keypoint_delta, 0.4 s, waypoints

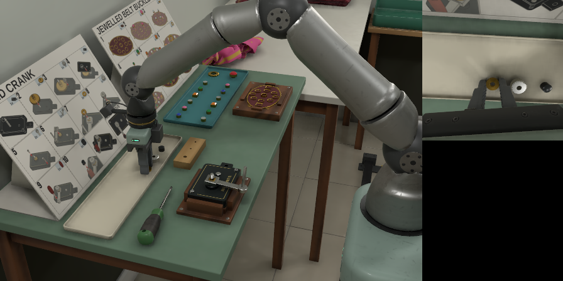R -168 712 1062, 0 100 0, 17 0 99, 22. Camera 729, -1 52 86, 100 1 0

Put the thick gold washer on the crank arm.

R516475491502500520494500476
